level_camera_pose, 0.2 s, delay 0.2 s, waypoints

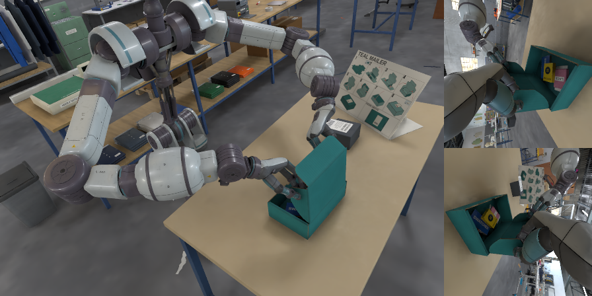R 122 678 621, 60 69 -41, 57 -1 82, 0, tips 23 50 151, 29 69 153, 6 68 152. L 279 676 773, 41 69 -59, 82 1 58, 2, tips 22 -48 151, 29 -71 153, 6 -70 152. Base. Camera 1673, -10 60 80, 99 17 0
R530670405560569459557499582000t500500500i500500500m500500500 L570669443541569441582501558002t500500500i500500500m500500500 B500500500

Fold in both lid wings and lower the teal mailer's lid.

R531671406559569459557499582000t501515495i500488496m500499500 L569670444542568440582500558000t501485494i500509496m500499500 B500500499
